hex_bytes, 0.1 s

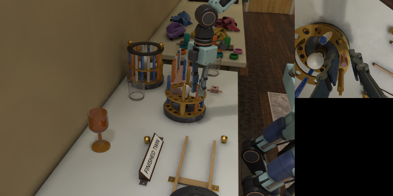R 195 525 959, -1 100 0, 51 0 -86, 26. Base. Camera 669, 0 51 86, 100 0 0

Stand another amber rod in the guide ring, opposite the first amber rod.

8007FE7A8800800800D09800800800
